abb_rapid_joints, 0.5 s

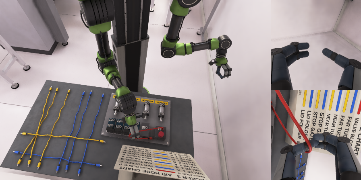R joints -2 -11 120 -1 -96 6, 521 -218 217, 80 -6 -59, 59 -5 80, 0, tips 0 -1 126, 12 2 129, -12 1 129. L joints 63 -9 119 20 -99 -74, 384 480 244, 87 -17 -47, -44 21 -88, 31, tips 0 24 129, 12 -24 130, -12 -24 130. Torso joints 780. Base. Camera 697 -314 1073, -46 21 -86, 38 92 2
T_ROB_R: MoveAbsJ [-2.2,-10.7,120.4,-1.4,-96.1,6.2], vmax, fine, tool0;
T_ROB_R: g_MoveTo 0.0;
T_ROB_R: Set_thumb [0.0,-1.5,126.2];
T_ROB_R: Set_index [11.5,1.6,128.7];
T_ROB_R: Set_middle [-11.5,0.9,128.9];
T_ROB_L: MoveAbsJ [63.4,-8.9,119.5,20.2,-99.1,-73.6], vmax, fine, tool0;
T_ROB_L: g_MoveTo 30.7;
T_ROB_L: Set_thumb [0.0,24.2,129.4];
T_ROB_L: Set_index [11.5,-23.5,130.1];
T_ROB_L: Set_middle [-11.5,-23.5,130.1];
Set_torso [780.4];
Set_base [0.0,0.0,0.0];

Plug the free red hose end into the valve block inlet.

T_ROB_R: MoveAbsJ [8.5,-11.6,119.5,0.3,-97.3,-1.7], vmax, fine, tool0;
T_ROB_R: g_MoveTo 0.2;
T_ROB_R: Set_thumb [0.0,8.9,118.3];
T_ROB_R: Set_index [11.5,-7.5,122.7];
T_ROB_R: Set_middle [-11.5,-8.1,123.1];
T_ROB_L: MoveAbsJ [63.5,-8.8,119.5,20.2,-99.1,-73.7], vmax, fine, tool0;
T_ROB_L: g_MoveTo 31.1;
T_ROB_L: Set_thumb [0.0,24.4,129.5];
T_ROB_L: Set_index [11.5,-23.8,130.3];
T_ROB_L: Set_middle [-11.5,-23.8,130.3];
Set_base [0.1,0.2,0.0];
